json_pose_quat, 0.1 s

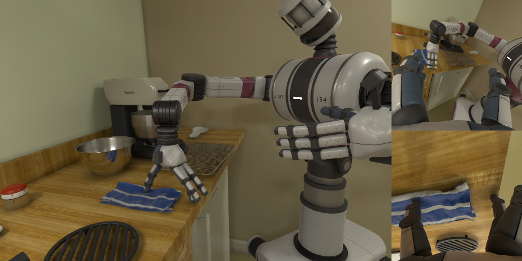R 624 -61 17, 8 8 -99, -61 79 1, 126, tips 0 -82 141, 23 102 129, 0 75 146, -23 102 129. L 428 241 241, 14 -99 -7, -95 -16 26, 126, tips 0 76 145, 23 -74 147, 0 -74 147, -23 -74 147. Camera 816 556 347, -41 -88 -22, -90 43 -5
{"right": {"position": [0.624, -0.061, 0.017], "rotation": [0.051, -0.321, 0.945, 0.023], "gripper": 0.126, "thumb": [0.000, -0.082, 0.141], "index": [0.023, 0.102, 0.129], "middle": [0.000, 0.075, 0.146], "ring": [-0.023, 0.102, 0.129]}, "left": {"position": [0.428, 0.241, 0.241], "rotation": [0.510, 0.610, -0.403, 0.453], "gripper": 0.126, "thumb": [0.000, 0.076, 0.145], "index": [0.023, -0.074, 0.147], "middle": [0.000, -0.074, 0.147], "ring": [-0.023, -0.074, 0.147]}}

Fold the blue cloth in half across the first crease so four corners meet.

{"right": {"rotation": [0.051, -0.321, 0.946, 0.023], "thumb": [0.000, -0.076, 0.144], "index": [0.023, 0.102, 0.130], "middle": [0.000, 0.074, 0.147], "ring": [-0.023, 0.102, 0.130]}}
